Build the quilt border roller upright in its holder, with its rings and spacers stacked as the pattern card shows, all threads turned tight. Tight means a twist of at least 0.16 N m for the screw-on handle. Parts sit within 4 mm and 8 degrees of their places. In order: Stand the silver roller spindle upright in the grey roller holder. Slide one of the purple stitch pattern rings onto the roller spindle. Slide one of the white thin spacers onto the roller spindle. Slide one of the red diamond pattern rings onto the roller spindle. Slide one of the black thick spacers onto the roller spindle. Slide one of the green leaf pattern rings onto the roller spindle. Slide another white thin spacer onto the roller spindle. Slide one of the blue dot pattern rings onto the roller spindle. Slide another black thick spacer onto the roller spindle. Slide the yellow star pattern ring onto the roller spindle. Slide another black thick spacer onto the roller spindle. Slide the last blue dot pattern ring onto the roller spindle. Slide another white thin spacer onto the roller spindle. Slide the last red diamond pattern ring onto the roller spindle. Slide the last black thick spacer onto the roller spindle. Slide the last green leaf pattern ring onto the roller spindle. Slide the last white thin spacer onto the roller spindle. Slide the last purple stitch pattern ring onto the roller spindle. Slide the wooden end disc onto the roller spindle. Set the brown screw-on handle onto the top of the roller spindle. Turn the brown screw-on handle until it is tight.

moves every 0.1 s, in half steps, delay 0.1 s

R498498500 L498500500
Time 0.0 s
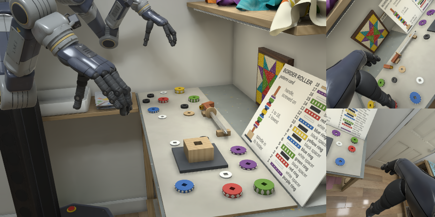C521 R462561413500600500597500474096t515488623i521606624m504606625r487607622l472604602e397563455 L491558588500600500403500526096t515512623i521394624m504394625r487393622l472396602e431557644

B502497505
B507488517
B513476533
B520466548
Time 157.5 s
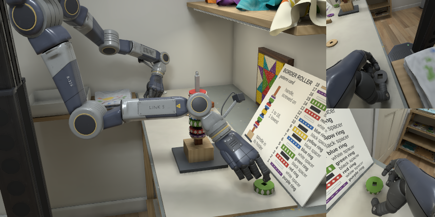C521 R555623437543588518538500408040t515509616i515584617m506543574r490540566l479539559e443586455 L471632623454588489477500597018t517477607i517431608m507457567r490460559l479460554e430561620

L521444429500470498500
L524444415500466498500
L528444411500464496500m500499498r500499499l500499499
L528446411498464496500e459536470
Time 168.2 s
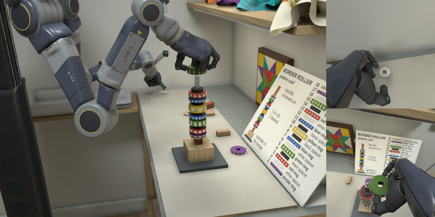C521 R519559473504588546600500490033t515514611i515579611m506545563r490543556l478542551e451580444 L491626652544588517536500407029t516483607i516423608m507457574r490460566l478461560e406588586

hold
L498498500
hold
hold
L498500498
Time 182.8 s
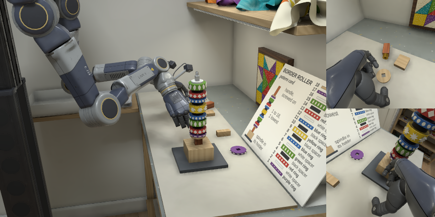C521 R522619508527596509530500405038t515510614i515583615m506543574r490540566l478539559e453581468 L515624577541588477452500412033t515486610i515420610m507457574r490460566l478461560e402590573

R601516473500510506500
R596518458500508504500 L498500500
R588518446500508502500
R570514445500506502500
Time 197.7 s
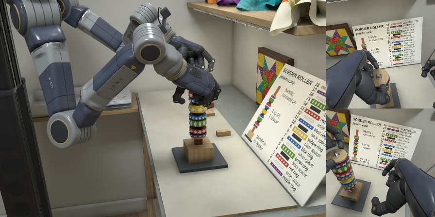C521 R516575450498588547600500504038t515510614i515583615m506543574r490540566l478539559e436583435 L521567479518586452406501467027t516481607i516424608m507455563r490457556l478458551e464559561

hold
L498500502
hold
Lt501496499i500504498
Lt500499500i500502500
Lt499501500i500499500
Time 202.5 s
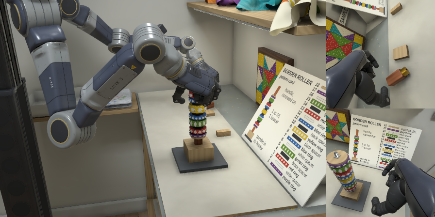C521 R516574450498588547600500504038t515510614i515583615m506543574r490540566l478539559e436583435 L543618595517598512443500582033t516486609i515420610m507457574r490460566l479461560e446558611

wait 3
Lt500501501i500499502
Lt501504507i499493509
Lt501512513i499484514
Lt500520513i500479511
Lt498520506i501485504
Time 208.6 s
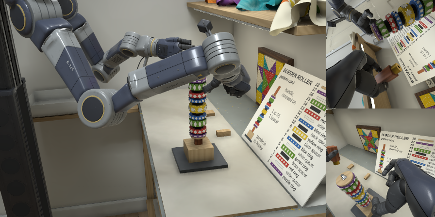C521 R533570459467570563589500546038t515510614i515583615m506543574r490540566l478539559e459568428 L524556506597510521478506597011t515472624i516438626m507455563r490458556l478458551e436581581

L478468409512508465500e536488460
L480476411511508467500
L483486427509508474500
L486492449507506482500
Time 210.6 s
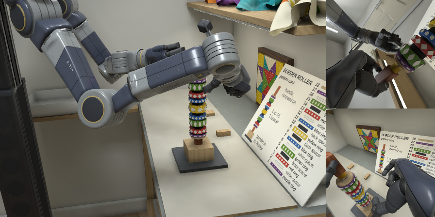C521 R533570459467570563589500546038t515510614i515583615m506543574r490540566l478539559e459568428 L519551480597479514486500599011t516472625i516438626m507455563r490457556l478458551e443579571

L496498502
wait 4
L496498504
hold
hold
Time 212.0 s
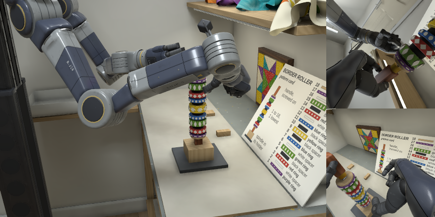C521 R533570459467570563589500546038t515510614i515583615m506543574r490540566l478539559e459567428 L519551481597479514486500599011t516472625i516438626m507455563r490457556l478458551e438582568

Le463518476
Le467514477
Lt501471489e469512477
Le471510479
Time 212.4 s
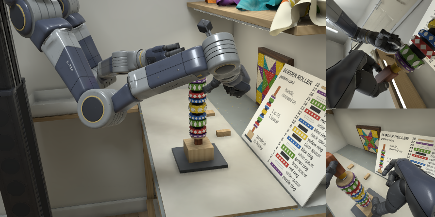C521 R533570459467570563589500546038t515510614i515583615m506543574r490540566l478539559e459568428 L519551481597479514486500599011t516472625i516438626m507455563r490457556l478458551e430586563

Le475508479
hold
hold
hold
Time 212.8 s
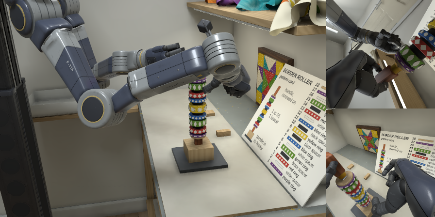C521 R533570459467570563589500546038t515510614i515583615m506543574r490540566l478539559e459568428 L518551481597479514486500599011t515472624i516438626m507455563r490457556l478458551e427587561

hold
L498502502500500502500
L498504502
L498502502500500502500
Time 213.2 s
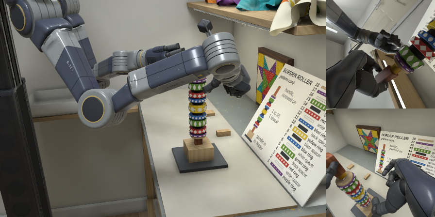C521 R533570459467570563589500546038t515510614i515583615m506543574r490540566l478539559e459568428 L519551481597480514486500599011t515472624i516437626m507455563r490457556l478458551e427587561

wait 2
Lt502478493i504522492
Lt500492498i501508498
Lt500501500i500499500
Lt500502500i499498500
Lt500503500i500497500
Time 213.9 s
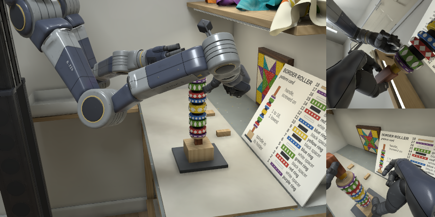C521 R533570459467570563589500546038t515510614i515583615m506543574r490540566l478539559e459568428 L519551481597481514486500599013t515473625i515435626m507455563r490457556l478458551e427587561

Lt500504500i500497500
Lt500509500i500490499m500502503r500502503l500501504
Lt500507500m500502507r500503504l500501503
Lt500504500m499501509r500502506l501502506
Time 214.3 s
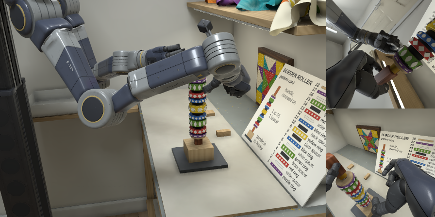C521 R533570459467570563589500546038t515510614i515583615m506543574r490540566l478539559e459568428 L519552481597481514486500599023t515480625i515428626m507456565r490458558l478459553e427587561

Ll501500503
Lm500499504l500500503
L498496502i500501500r500500502l500500502
L498494502498500502500r500500502
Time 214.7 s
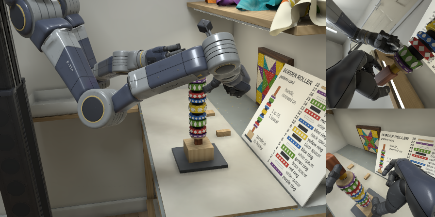C521 R533570459467570563589500546038t515510614i515583615m506543574r490540566l478539559e459568428 L519552481597481514486500599027t515482625i515424625m506456573r490460563l478460557e427587561

L498494504497500514500m500500501r500500502
L496494502495500528500r500500502l501500501
L496492500496498536500
L496492500496498538500
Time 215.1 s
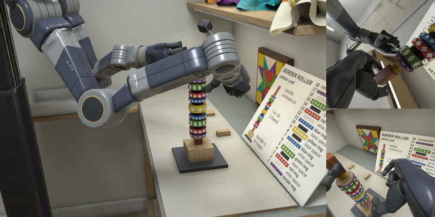C521 R533570459467570563589500546038t515510614i515583615m506543574r490540566l478539559e459568428 L519551481599495514486500599026t515482625i515425625m506456574r490460565l479460559e432585559

L498490500494498536500l500501501
L498490500494498536500
L498490500494496536500
L498490502494496536500
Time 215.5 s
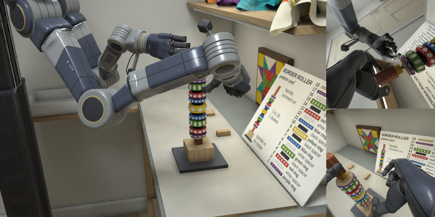C521 R533570459467570563589500546038t515510614i515583615m506543574r490540566l478539559e459568428 L519551481596523516484500599026t515482625i515425625m506456574r490460566l479461560e440580554

L500490502494494536500
L500490502492494536500
L502490502492494536500
L502490502492494536500
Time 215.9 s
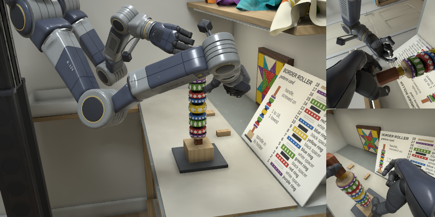C521 R533570459467570563589500546038t515510614i515583615m506543574r490540566l478539559e459568428 L519550481586549517480500598026t515482625i515425625m506456574r490460566l479461560e448573548

L502492502492492534500
L502492502492492534500
L502492502492492534500
L502492502490490535500e517468471
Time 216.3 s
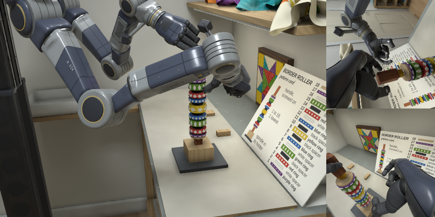C521 R533570459467570563589500546038t515510614i515583615m506543574r490540566l478539559e459568428 L519549481568571518475500597026t515482625i515425625m506456574r490460566l479461560e454565542

L502494504490490535500
L502496502489490533500
L504496504487490533500
L504494504487490533500
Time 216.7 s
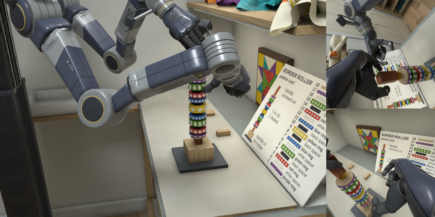C521 R533570459467570563589500546038t515510614i515583615m506543574r490540566l478539559e459568428 L519549481547587516467500595026t515482625i515425625m506456574r490460566l479461560e457559537

L504494504487488533500
L502496504485488533500
L502496504485488531500
L502496504485486531500
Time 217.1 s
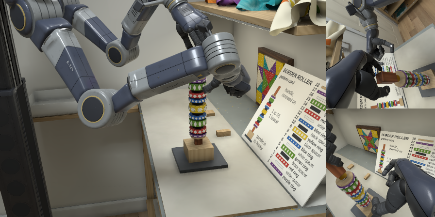C521 R533570459467570563589500546038t515510614i515583615m506543574r490540566l478539559e459568428 L520549481522597510459500591026t515482625i515425625m506456574r490460566l479461560e460553535

L504498504485486531500
L504498506485480527500
L502498506489448515500
L498500504496412504500
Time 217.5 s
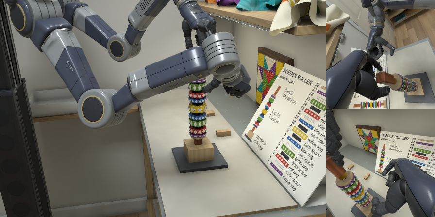C521 R533570459467570563589500546038t515510614i515583615m506543574r490540566l478539559e459568428 L520549481500600501445500584026t515482625i515425625m506456574r490460566l479461560e461551533

L494500500500398500500
R496498500 L496498500502394498500
L498496502502394498500
L498496502502402498500
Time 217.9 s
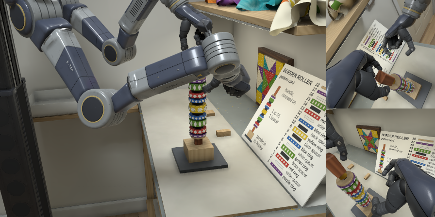C521 R533570459467570563589500546038t515510614i515583615m506543574r490540566l478539559e459568428 L520549481499600500403499523026t515482625i515425625m506456574r490460566l479461560e456551527

L498498502502438498500
hold
L496498504500496498500
hold
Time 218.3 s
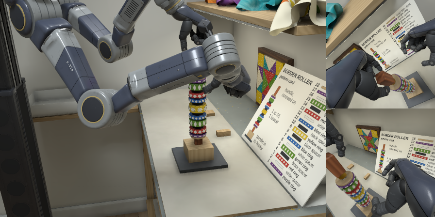C521 R533570459467570563589500546038t515510614i515583615m506543574r490540566l478539559e459567428 L520549481500600500401500486026t515482625i515425625m506456574r490460566l479461560e455548523

hold
L498498500t500495500i499503500
Li499504500
Lt500495500i500504500
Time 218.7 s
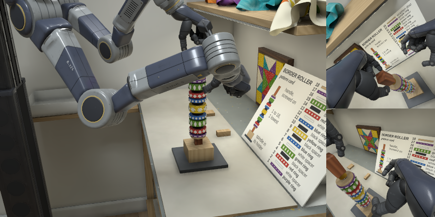C521 R533570459467570563589500546038t515510614i515583615m506543574r490540566l478539559e459568428 L520549481500600500401500486023t515480625i515426625m506456574r490460566l479461560e455548523

Lt500495500i500505500
Lt500495500
Lt500495500i500504500
Lt500495500i500505500
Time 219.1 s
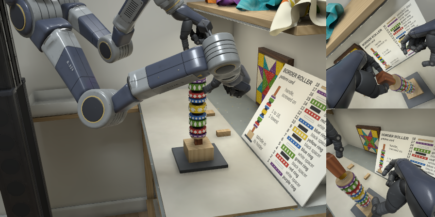C521 R533570459467570563589500546038t515510614i515583615m506543574r490540566l478539559e459568428 L520549481500600500401500486015t515474625i515431625m506456574r490460566l479461560e455548523

Lt500499500
Lt500501500i500502500
Lt501491498i501507498m500500499r500500499l500500499
Lt502482495i503514496m500500497r500500497l501500497
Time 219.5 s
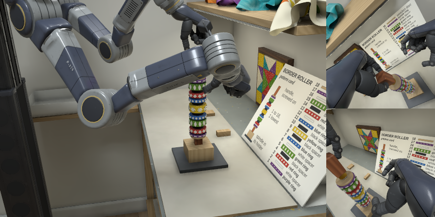C521 R533570459467570563589500546038t515510614i515583615m506543574r490540566l478539559e459568428 L520549481500600500401500486012t515473625i515435625m506456574r490460566l478461560e455548523

Lt502476492i503519493
L496498502500506500500t502478492i503519493m500500497r500500497l501499497
L496498502500540500500t502479493i503520493m500500497r500500497l501499497
L498498502500578500500m500500497
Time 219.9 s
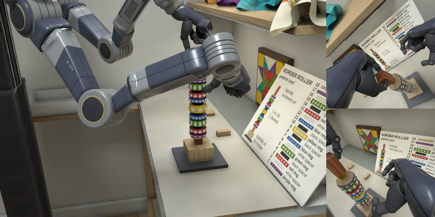C521 R533570459467570563589500546038t515510614i515583615m506543574r490540566l478539559e459568428 L520549481500600500400500498009t516470624i515435625m507456570r490460562l479460556e455550525

L498498504500594500500m500500497r500500497l500500498
L498500504500598500500
L498500502498598500500m500500497r500499497l500500498
L498498500498598500500
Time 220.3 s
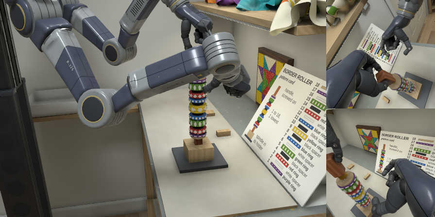C521 R533570460467570563589500546038t515510614i515583615m506543574r490540566l478539559e459567428 L520549481500600500423500564010t516470624i516435625m507456567r490460559l479460554e459552532

L498498500498598500500t501479493m500500497r500499498l500499498
L496500502500598500500
L496498502500598502500
L496498502498596502500m500499499r500499499l500499499
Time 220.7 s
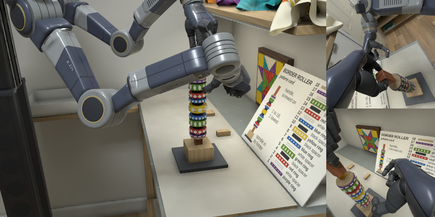C521 R533570459467570563589500546038t515510614i515583615m506543574r490540566l478539559e459568428 L520549481500600501486499599010t516470624i516435625m507456564r490459557l478459552e466543535

L496498504498580500500
L496498504498562500500
L496498502500556500500r499498499
L496498502500544500500
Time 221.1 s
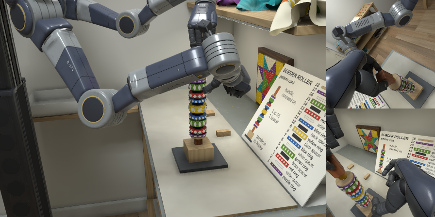C521 R533570459467570563589500546038t515510614i515583615m506543574r490540566l478539559e459568428 L520549481500600500538500593010t516470624i516435625m507455563r490458556l478459551e471526535

L494498502500522500500
hold
hold
hold
hold
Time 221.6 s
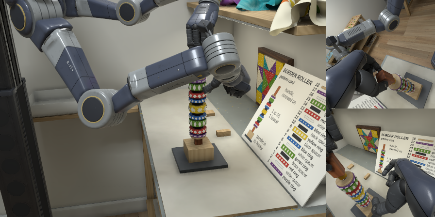C521 R533570459467570563589500546038t515510614i515583615m506543574r490540566l478539559e459568428 L520549481500600500547500589010t516470624i516435625m507455563r490457556l478458551e472521535

hold
L494498504
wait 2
L494498502
hold
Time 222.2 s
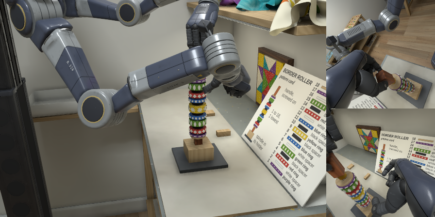C521 R533570459467570563589500546038t515510614i515583615m506543574r490540566l478539559e459568428 L520549481500600500546500589010t515470624i516435625m507455563r490457556l478458551e472521535

Lt501488497i501512497
L494498502498498498500t500499500i500501500
L494498504500488498500t500501500i500499500
L496498504500474500500t500502500i500498500
L496500502500456500500t500503500i500497500
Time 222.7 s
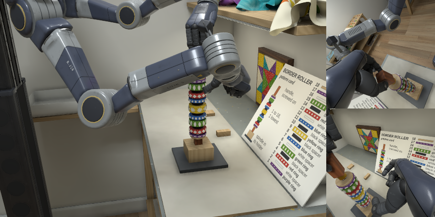C521 R533570459467570563589500546038t515510614i515583615m506543574r490540566l478539559e459568428 L520549481500600500543500590012t515472625i515434625m507455563r490457556l478458551e471525535

L496500502500436500500t500508500i500493500m500501502r500501502l500501501
L496500502500422500500t500508500m500501506r500502504l500501504e472580495
L496498502500410500500m500502507r501503505l500501503
L496498502500404500500t500502500m500500506r500501506l501501505
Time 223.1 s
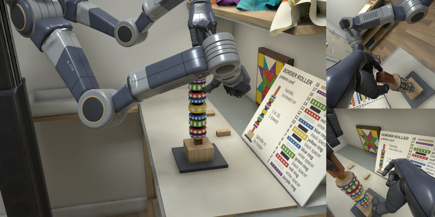C521 R533570459467570563589500546038t515510614i515583615m506543574r490540566l478539559e459568428 L520549481500600500491500600023t515480625i515427625m507456567r490458559l478460553e465545535

L498498500500402500500m500500505l501500503
L498498502500402500500r500499503l500499503
L498498502500402500500r500500502l500500502
L498498500500402500500m499500501r500500502
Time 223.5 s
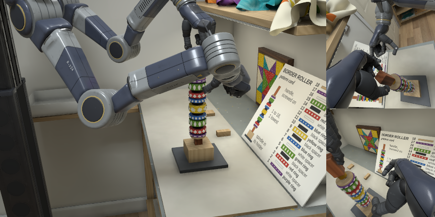C521 R533570459467570563589500546038t515510614i515583615m506543574r490540566l478539559e459568428 L520549481500600500426500568025t515481625i515426625m507457573r490459564l478460557e459553532

L498498500502402500500
L496500502502402500500r500501501l501501501
L496498502502402500500
L498498502502402500500
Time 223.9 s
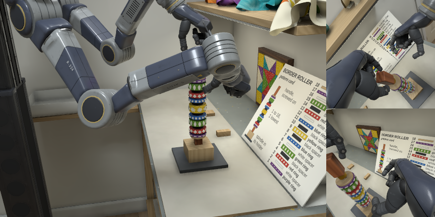C521 R533570459467570563589500546038t515510614i515583615m506543574r490540566l478539559e459568428 L520549481500600499400500501025t515481625i516426625m506457574r490460566l479461559e455549524

L498498502502400500500
L496498502502404500500
L496498502500422500500
L496498502500440498500
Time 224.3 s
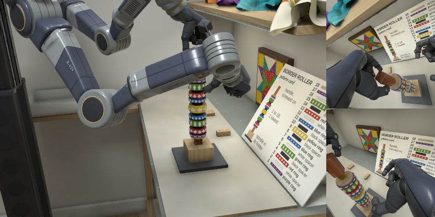C521 R533570459467570563589500546038t515510614i515583615m506543574r490540566l478539559e459568428 L520549481500600500424500435025t515481625i516426625m506457574r490460566l479461559e455534515

L496498504500450500500
L496498504500456500500
L496498504500472500500
L496498502
